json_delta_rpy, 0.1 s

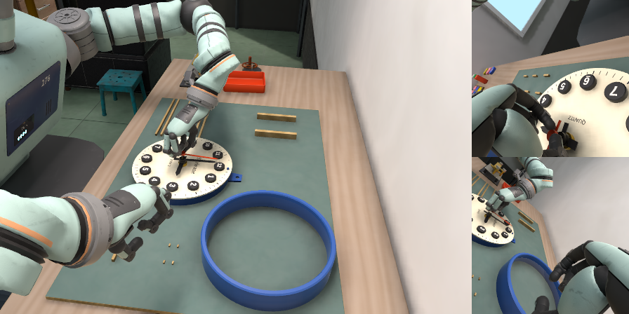R 492 -309 172, 15 27 -95, 44 84 31, 13, tips 15 21 91, 14 57 92, 5 36 62. L 446 3 56, -1 -1 -100, 52 86 -2, 2, tips 14 -28 90, 16 -47 92, 6 -37 53. Base. Camera 621 -597 520, -8 79 -60, 99 12 3

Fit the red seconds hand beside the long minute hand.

{"left": {"grip": 0.00}}
